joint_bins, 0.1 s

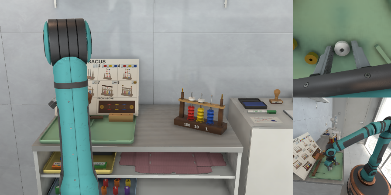R joints -31 0 119 0 61 45, 528 283 19, 0 0 -100, 24 97 0, 39. Camera -659 -412 599, 91 27 -31, 28 -96 0

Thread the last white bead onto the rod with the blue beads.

128 128 128 128 128 128 0
